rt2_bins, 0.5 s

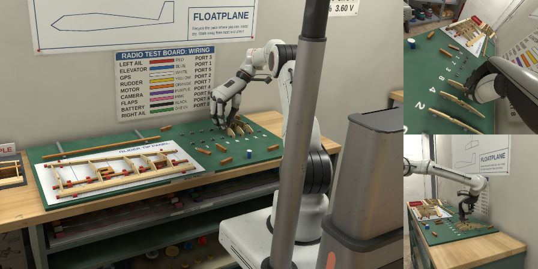R 659 -118 45, 0 4 -100, 0 100 4, 0, tips 21 55 177, 34 76 178, 9 76 178, -14 57 94, -30 55 85. Camera -654 720 669, 80 -45 -40, -47 -88 4

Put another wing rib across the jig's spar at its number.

0 128 128 137 128 128 128 255 129 131 127 128 125 128 128 126 128 128 128 122 128 129 122
